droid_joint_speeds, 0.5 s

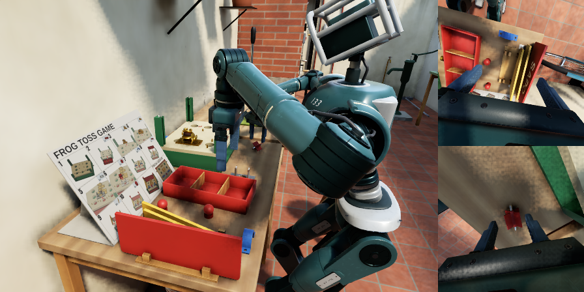R joints 107 83 -117 126 -94 80 -22, 336 -344 64, 1 1 -100, 91 -42 0, 56. L joints 142 73 -112 122 -62 107 -130, 319 314 280, 0 0 -100, 0 100 0, 110. Torso joints 338. Base. Camera 179 888 563, 25 -88 -40, -96 -28 1

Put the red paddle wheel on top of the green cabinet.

[-0.03, 0.04, -0.02, -0.02, -0.04, -0.04, -0.03, 0.49, 0.00, 0.00, 0.00, 0.00, 0.00, 0.00, 0.00, 0.00, 0.000, 0.000, 0.000, 0.000]
